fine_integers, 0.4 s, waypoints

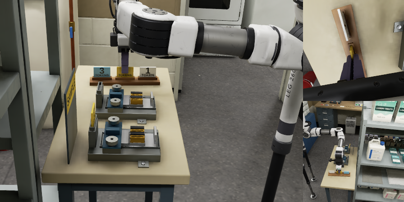R 523 -462 48, -1 0 -100, 26 97 -1, 4. Base. Camera 892 637 511, -35 -83 -44, -93 37 5
52310,-46170,4810,-4130,-31063,74,351,0,0,0

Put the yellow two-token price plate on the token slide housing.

52307,-46168,5254,-4118,-31069,78,0,0,-20,-3
